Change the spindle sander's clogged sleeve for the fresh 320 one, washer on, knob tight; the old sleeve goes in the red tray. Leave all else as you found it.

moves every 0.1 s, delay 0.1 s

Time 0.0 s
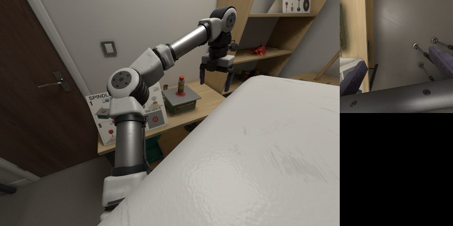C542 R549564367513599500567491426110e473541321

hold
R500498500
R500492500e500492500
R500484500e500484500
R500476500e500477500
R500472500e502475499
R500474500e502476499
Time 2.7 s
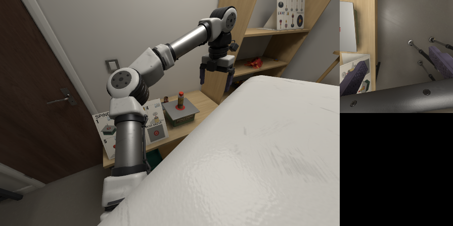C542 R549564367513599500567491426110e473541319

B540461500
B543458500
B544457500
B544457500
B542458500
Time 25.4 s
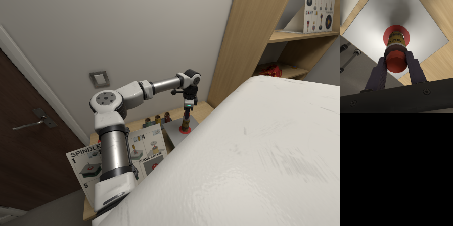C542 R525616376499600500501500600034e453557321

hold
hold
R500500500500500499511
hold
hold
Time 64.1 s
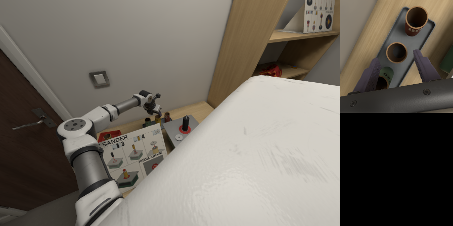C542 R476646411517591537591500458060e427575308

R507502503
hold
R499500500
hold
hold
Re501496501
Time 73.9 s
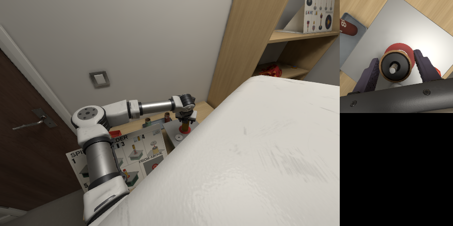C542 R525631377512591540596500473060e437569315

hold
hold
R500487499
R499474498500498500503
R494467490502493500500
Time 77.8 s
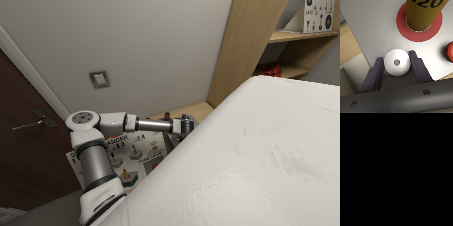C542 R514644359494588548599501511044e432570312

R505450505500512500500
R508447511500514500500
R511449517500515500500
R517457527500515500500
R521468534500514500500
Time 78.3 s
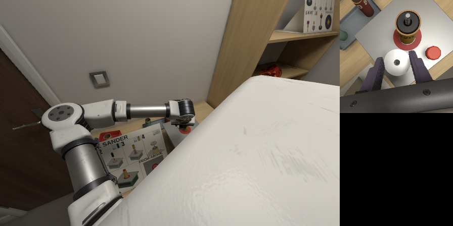C542 R517620363504588548600501491044e429559307

R521483534500512500500
R516495527501509499500
R509501515
R503501506
hold
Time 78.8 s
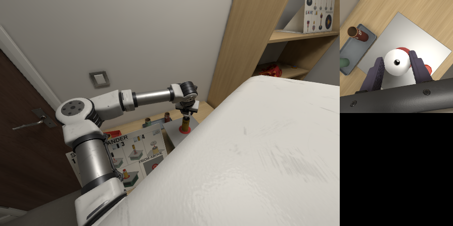C542 R525612377513588547596500473044e436559312

R500500500500500500500
hold
R500502500
R500505500
R500509499
R500512499
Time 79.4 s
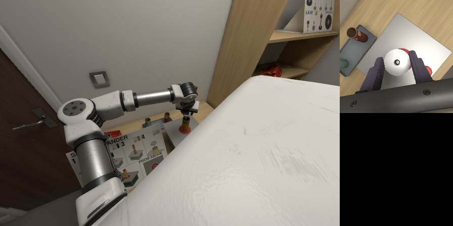C542 R526613377513587547596500473044e436559312

R500514500
R500516500
R500513500
R500508500
hold
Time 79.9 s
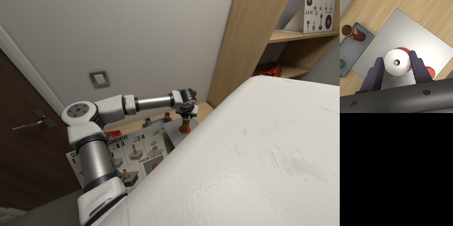C542 R525619377513587547596500473044e436563313

hold
R500501500500500500516
hold
hold
hold
hold
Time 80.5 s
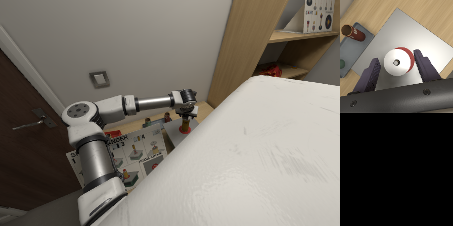C542 R525620377513587547596501473060e436563313

hold
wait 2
R500489499498499500500
R502479496496498500500
R510481487492495501500
R517494478487492502500
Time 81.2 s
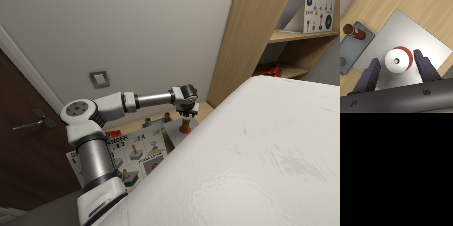C542 R526614376512589544597500475060e436561313

R521508474485490502500
R520518475484489502497
R517526478484489501500
R513529481484489501500
R509532485484490501500
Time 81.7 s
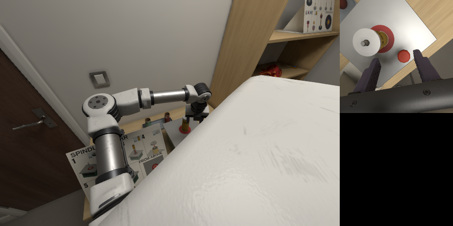C542 R535621364503598521600498493057e448560320

R507533489485491502500
R504530493488492501500
R502523496491494501500
R500513498
hold
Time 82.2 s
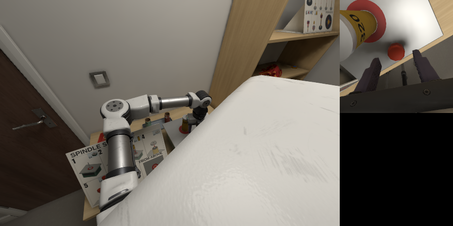C542 R538635360500600500600500507057e455568324

hold
hold
R499511501
R499522501500499499500
R499525500
R500519500
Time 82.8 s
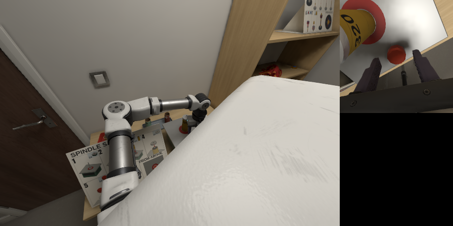C542 R537640360500600500600500507057e455571325

R500511500
hold
hold
R500500500500500500460
R500500500500500500460
R500500500500500500460
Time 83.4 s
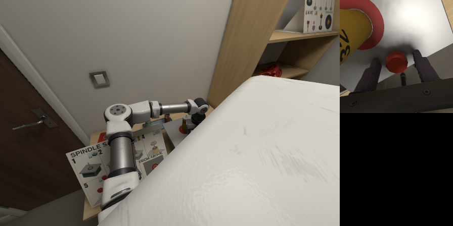C542 R537645360500600500600500508057e455574325

R500500500500500500460
R500500500500500500463
hold
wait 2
R500488500500497500500
R500477500500492500500
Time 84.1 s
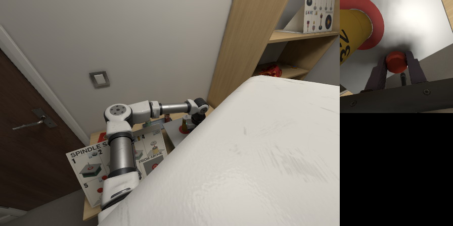C542 R537645360500600500600500508034e455574325

R499467501500486500500
R498465501500482500500
R497463504500480500500
R496464505500479500500
R494464507499479500500
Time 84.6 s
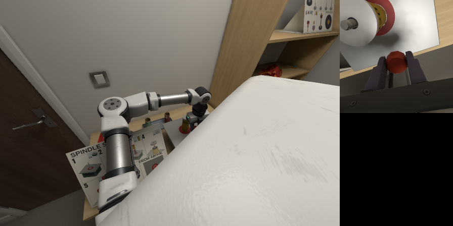C542 R537628361501600501594499535034e454566324

R492465509499479500500
R489468513500479501500
R487471517500480501500
R484476521500480500500
R482483524500480500500
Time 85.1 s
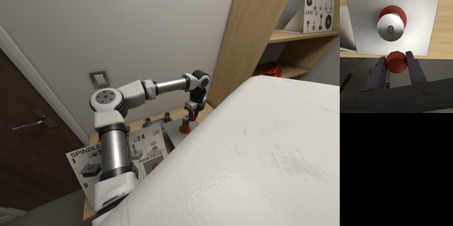C542 R532612367500600500575500566034e454556321

R482491522500483500500
R486497518500487500500
R492500511500493500500
hold
hold
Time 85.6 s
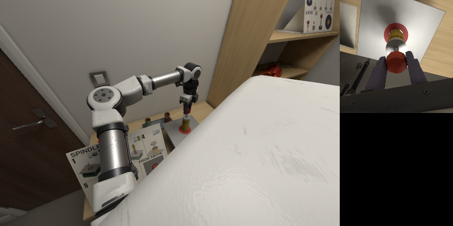C542 R525609376500600500558500581034e453554320

hold
hold
R499506500500499500500
R499512500
R499515500
R500512500
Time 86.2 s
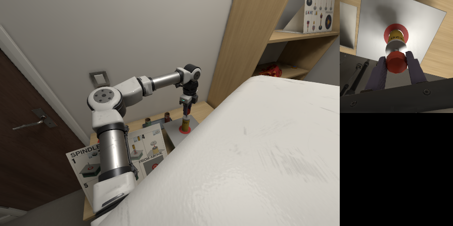C542 R525611376500600500558500582034e453555321

R500509500
R500508500501504500500
R500506500501522500500
R500503499500543500500
R501501499500555500500
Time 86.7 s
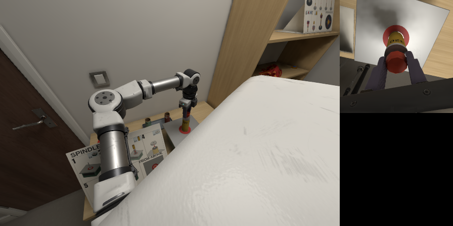C542 R525616376500600501566499575034e452558321

R501501499500558500500
R501501499500558500500
R501501499501559500500e499514503
R500501498501559500500
R500501498501559500500
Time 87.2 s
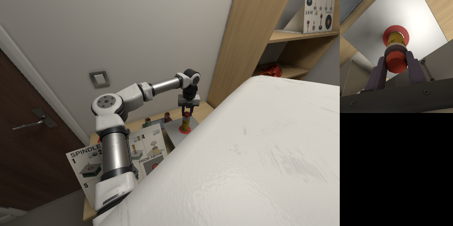C542 R525616376500600500599500488034e452562322

R500501498500558500500
R500501499500558500500
R499501499500559500500
R499501499500559500500
R499501499500558500500
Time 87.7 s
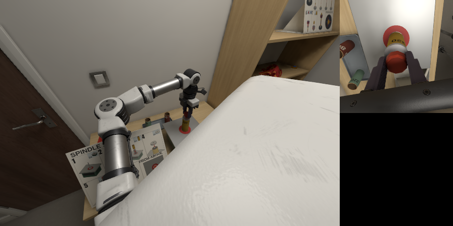C542 R525616376500600500543500410034e452566323

R499501499500558499500
R499501500500559499500
R499501500501559499500
R499501500501558500500
R499501500500558500500
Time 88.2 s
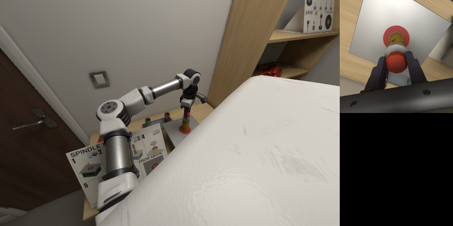C542 R525616375500600499447499415034e452569324

R499501501500558499500
R499501501501558499500
R499501501501558499500
R499501501501558499500
R500501501501558499500
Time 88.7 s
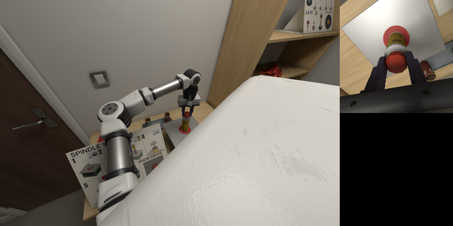C542 R525616375499600499400499498034e453571324

R500501501500555499500
R500501501500536499500
R500501501500515499500
hold
hold
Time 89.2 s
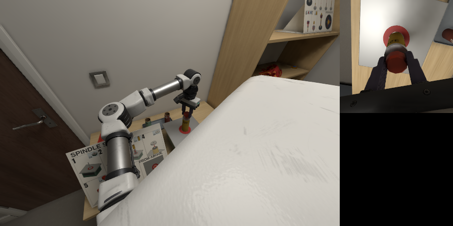C542 R525616375499600500424499565034e453571324

R501501501500500499511
hold
hold
hold
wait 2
R500500499500496500500
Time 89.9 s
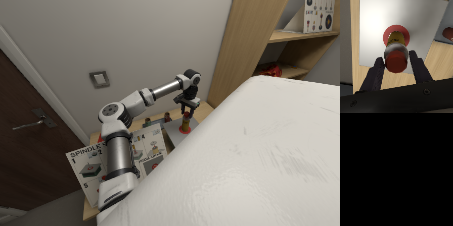C542 R525616375499600500424500565045e453572324

R500500500500477500500e501502501
R500500500500457500500
R500500500500445500500
R500500499500442500500
R500500500499441500500
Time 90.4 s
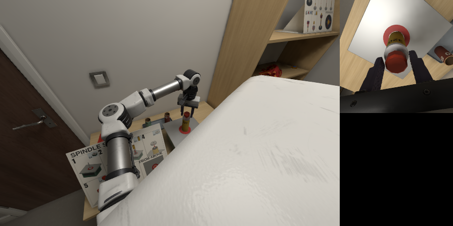C542 R525616375500600500402500522045e452572324

R500500500499441500500
R500499500500442500500
R500499500500442500500
R500500500500442500500e499498499
R500500500499441500500
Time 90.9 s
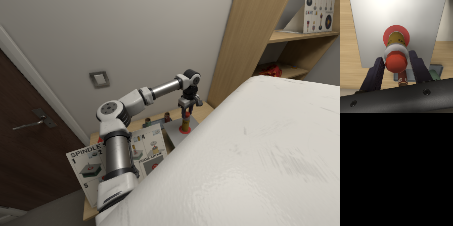C542 R525616375500600500430500429045e452569324

R500500500499442500500
R500499500500442500500
R500500500500442500500
R500500500500441500500
R500500500500441500500e499496499
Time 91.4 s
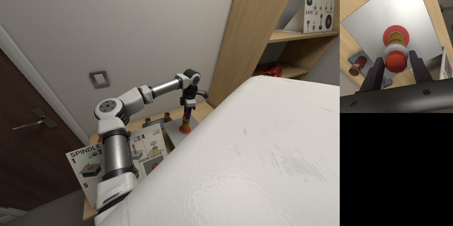C542 R525616375500600500523500403045e452566323

R500500500500442500500
R500500500500442500500
R500500500499442500500
R500500500500441500500
R500500500500441500500
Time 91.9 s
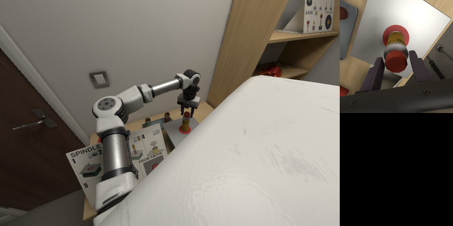C542 R525616375500600500595500468045e452564322

R500500500500442500500
R500500500499442500500
R500500500499442500500
R500499500500442500500e502493499
R500500500500442500500
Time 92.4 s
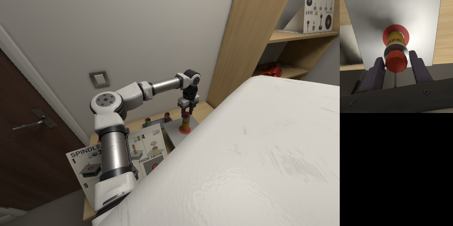C542 R525616375500600500578500563045e453559321

R500500500500441500500
R500500500499441500500
R500500500499445500500
R500500500500464500500
hold
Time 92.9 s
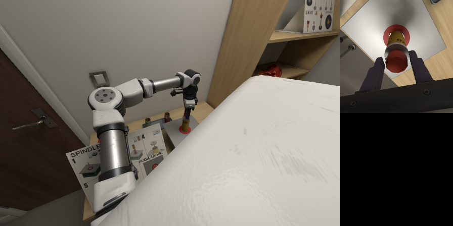C542 R525616375500600500489500599045e453554320

hold
R500500500500500500460
R500500500500500500460
R500500500500500500460
hold
hold
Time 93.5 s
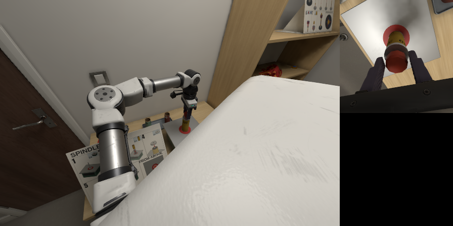C542 R525616376500600501476499597036e454553320

R500500500500500500490
R500500500500504500490
R500500500500523500490
R500500500500543500500
R500500500500555500500
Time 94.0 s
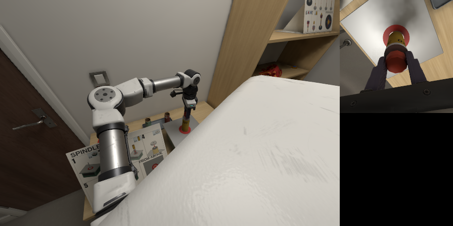C542 R525616376500600500495499600034e453554320

R500500500500558500500
R500500500500559500500
R500500500500559500500
R500500500501558500500
R500500500501558500500
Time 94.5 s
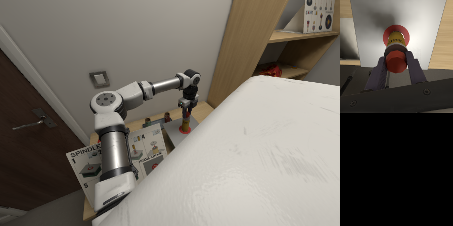C542 R525616376500600500582500558034e453559322

R500500500500558500500
R500500500500559499500
R500500500501559499500
R500499500501559499500
R500499500500558499500e499511502
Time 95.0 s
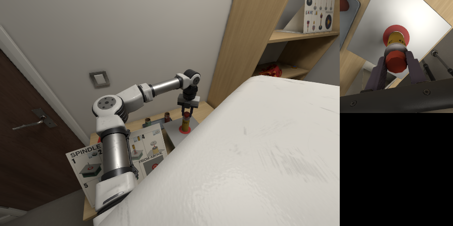C542 R525616376500600500592500462034e452563322

R500499500500558499500
R500499500500558499500
R500499500500559499500
R500499500500559499500
R500499500500558499500
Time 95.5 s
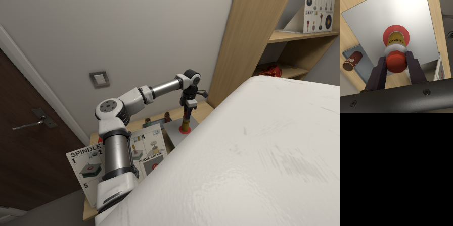C542 R525616375500600500516500401034e452567323

R500499500500558499500
R500499500500558499500
R500499500500559499500
R500499500500559499500
R500499500500559499500
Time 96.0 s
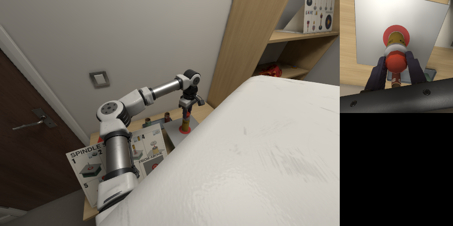C542 R525616375500600500425500433034e452569324

R500499500500558500500
R500499500500558500500
R500499500500558500500
R500499500500559500500
R500499500500555500500e501506501
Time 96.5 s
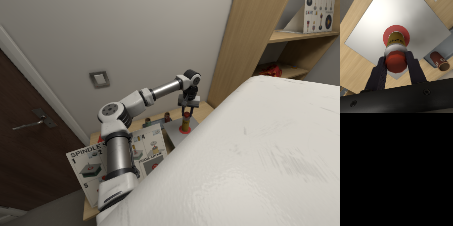C542 R525616375499600500404499527034e453571324

R500499500500536500500
R500499500500515500500
hold
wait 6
R500498500500500500511
hold
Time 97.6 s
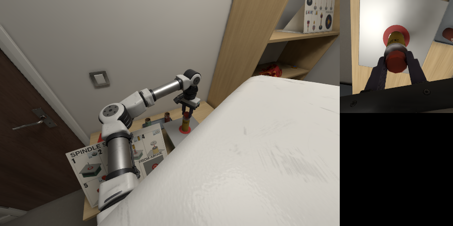C542 R525616375499600500424499564034e453573324

hold
hold
hold
hold
R500501500500488500500
R500501499500467500500
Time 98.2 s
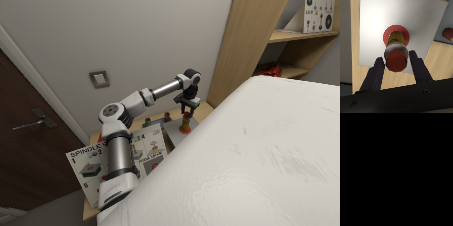C542 R525616375499600500424499564045e453572324

R500500499500449500500
R500500500500443500500
R500500500499442500500
R500500500499442500500
R500500500500441500500e500498500
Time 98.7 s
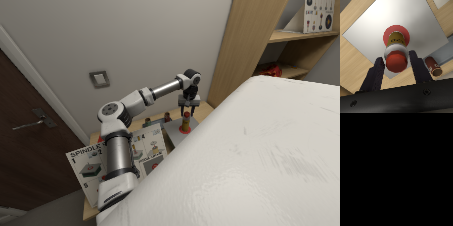C542 R525616375499600500400499492045e453571324

R500500500500441500500
R500500500500442500500
R500500500500442500500
R500500500500442500500
R500500500500441500500
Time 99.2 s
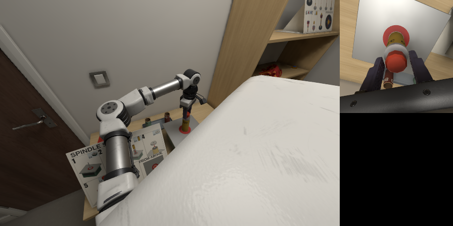C542 R525616375500600500454500411045e452569324

R500500500500441500500
R500500500500442500500e499497499
R500500500500442500500
R500500500500442500500
R500500500500441500500
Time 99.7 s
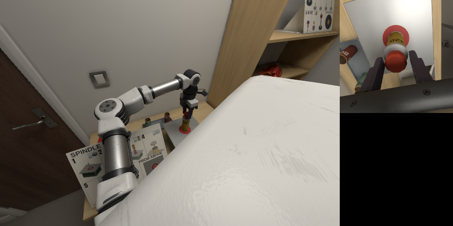C542 R525616375500600500551500414045e452566323

R500500500500442500500
R500499500500442500500
R500500500500442500500
R500500500500441500500
R500500500500441500500
